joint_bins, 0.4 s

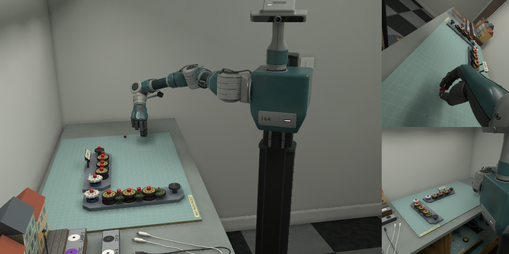R joints 93 141 -112 49 134 -92 -123, -138 -649 55, 0 -1 -100, 90 43 0, 7, tips 15 35 124, 24 56 126, 6 57 125, -10 41 62, -22 39 56. Torso joints 681. Base. Camera 1489 214 702, -89 -34 -32, -35 94 -1

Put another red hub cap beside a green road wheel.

121 133 139 193 125 163 176 0 128 128 128 128 128 128 128 128 128 128 128 128 128 128 128 130 128 128 128
